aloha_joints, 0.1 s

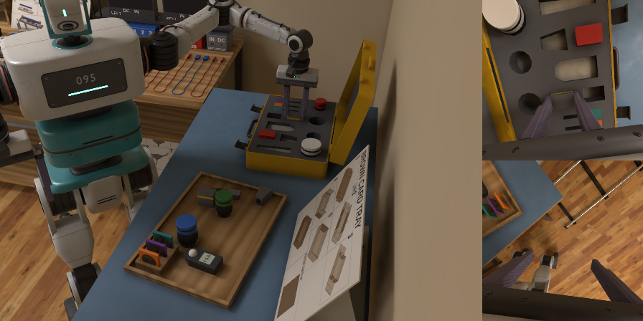R joints 118 57 -97 118 -69 97 -118, 372 -236 219, 0 0 -100, 0 -100 0, 128. L joints 82 124 -89 102 93 -83 -65, 163 641 78, 0 0 -100, -67 -74 -1, 45. Torso joints 373. Base. Camera 1299 -187 934, -70 38 -60, 48 88 0
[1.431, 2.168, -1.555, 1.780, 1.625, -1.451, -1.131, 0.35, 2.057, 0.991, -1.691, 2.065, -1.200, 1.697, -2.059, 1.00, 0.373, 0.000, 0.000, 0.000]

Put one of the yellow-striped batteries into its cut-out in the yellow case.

[1.430, 2.169, -1.554, 1.782, 1.626, -1.452, -1.130, 0.47, 2.057, 0.991, -1.691, 2.065, -1.200, 1.697, -2.059, 1.00, 0.373, 0.000, 0.000, 0.000]
